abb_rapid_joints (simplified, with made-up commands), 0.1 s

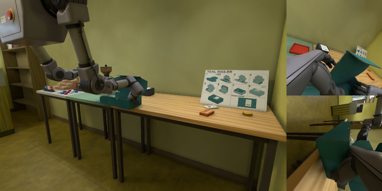R joints 9 -3 81 46 -50 -124, 583 -139 814, 78 -2 -63, 4 100 1, 5, tips 13 37 123, 21 58 125, 5 58 124, -12 58 122, -30 58 109. L joints 23 6 74 70 -63 4, 605 107 940, -10 -91 -41, -99 11 0, 71, tips 15 -4 124, 24 -89 126, 5 -89 125, -15 -90 122, -37 -89 109. Torso joints 692. Base. Camera -335 -777 1110, 83 52 -21, 53 -85 -2
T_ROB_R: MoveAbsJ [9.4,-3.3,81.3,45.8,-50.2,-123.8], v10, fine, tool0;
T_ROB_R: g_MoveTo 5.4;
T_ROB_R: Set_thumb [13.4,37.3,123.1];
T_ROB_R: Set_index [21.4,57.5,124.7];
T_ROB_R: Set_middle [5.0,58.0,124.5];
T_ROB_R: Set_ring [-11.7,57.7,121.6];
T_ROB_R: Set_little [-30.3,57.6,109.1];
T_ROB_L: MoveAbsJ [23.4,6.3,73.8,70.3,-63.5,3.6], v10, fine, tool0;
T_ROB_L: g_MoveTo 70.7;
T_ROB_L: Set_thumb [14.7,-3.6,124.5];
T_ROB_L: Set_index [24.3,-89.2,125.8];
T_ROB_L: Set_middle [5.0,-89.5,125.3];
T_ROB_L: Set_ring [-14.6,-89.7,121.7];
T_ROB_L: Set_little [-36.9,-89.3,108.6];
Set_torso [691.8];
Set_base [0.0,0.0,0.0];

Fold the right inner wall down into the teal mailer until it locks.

T_ROB_R: MoveAbsJ [8.5,-2.8,80.1,49.0,-48.2,-128.4], v150, fine, tool0;
T_ROB_R: g_MoveTo 0.0;
T_ROB_R: Set_thumb [16.2,46.6,120.2];
T_ROB_R: Set_index [21.4,53.5,123.8];
T_ROB_R: Set_middle [5.0,56.2,123.7];
T_ROB_R: Set_ring [-11.8,56.8,120.5];
T_ROB_R: Set_little [-30.6,57.1,109.3];
T_ROB_L: MoveAbsJ [21.2,6.7,77.0,70.4,-63.8,4.8], v150, fine, tool0;
T_ROB_L: g_MoveTo 70.9;
T_ROB_L: Set_thumb [15.4,-4.0,124.7];
T_ROB_L: Set_index [24.4,-88.9,125.9];
T_ROB_L: Set_middle [5.0,-89.7,125.3];
T_ROB_L: Set_ring [-14.9,-89.5,121.7];
T_ROB_L: Set_little [-36.6,-89.2,108.7];
Set_torso [690.8];
Set_base [-0.1,0.1,0.0];
